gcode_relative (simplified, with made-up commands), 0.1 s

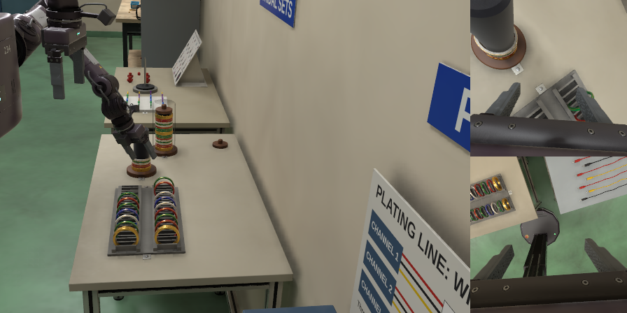R 348 -141 548, 0 0 -100, 0 -100 0, 110. L 347 527 113, 40 23 -89, 86 -44 27, 86. Base. Camera 736 -1193 858, -4 92 -39, 100 6 5

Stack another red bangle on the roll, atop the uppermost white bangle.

T2 G91 G1 X7.6 Y-8.9 Z1.0 A-3.2 B1.7 C2.3 S85.9
